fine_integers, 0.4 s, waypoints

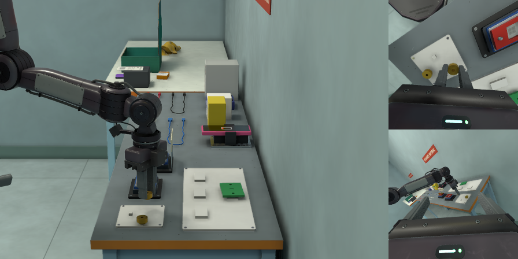R 306 -184 249, 51 86 -7, 76 -49 -44, 110. L 474 204 47, 0 0 -100, 31 95 0, 23. Base. Camera 963 -1161 651, -25 92 -29, 96 26 0
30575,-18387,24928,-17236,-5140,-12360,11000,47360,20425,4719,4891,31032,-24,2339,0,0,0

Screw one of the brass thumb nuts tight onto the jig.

30625,-18390,24919,-17241,-5133,-12354,11000,45553,25445,5702,-5799,30862,-47,0,-10,10,-1
